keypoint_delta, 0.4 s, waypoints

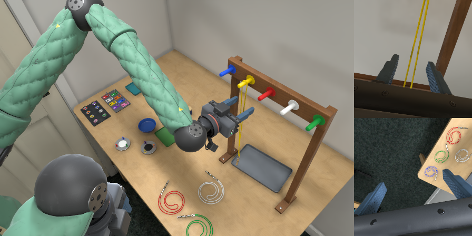R -172 517 162, 0 100 0, 17 0 99, 110. L 133 612 568, 77 17 62, -63 -1 78, 54. Camera 1024, -8 75 66, 99 11 0

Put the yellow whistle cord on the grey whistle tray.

R500500500500500500500500500 L505504503500494502501492503
